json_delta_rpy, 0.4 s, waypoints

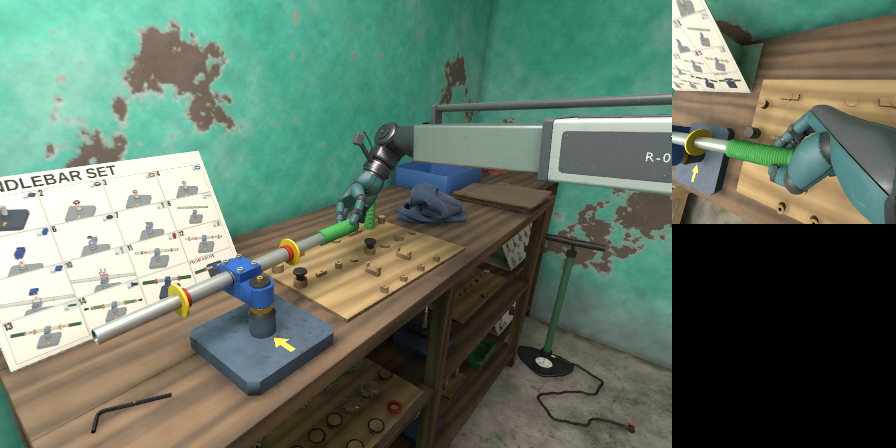R 744 168 121, -62 59 -51, 74 21 -64, 24, tips 15 26 122, 23 64 123, 6 66 123, -8 29 64, -17 31 57. Base. Camera 83 650 433, 77 -53 -36, -56 -83 2

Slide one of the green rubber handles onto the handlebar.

{"arm": {"position": {"x": -16.7, "y": 57.7, "z": -0.3}, "grip": 0.10, "thumb": {"thumb_x": 2.6, "thumb_y": 20.0, "thumb_z": -6.1}, "index": {"index_x": -1.6, "index_y": -9.6, "index_z": -1.9}, "middle": {"middle_x": -0.8, "middle_y": -8.6, "middle_z": -2.9}, "ring": {"ring_x": -0.5, "ring_y": 0.3, "ring_z": -1.3}, "little": {"little_x": 0.7, "little_y": 0.0, "little_z": 0.8}}}
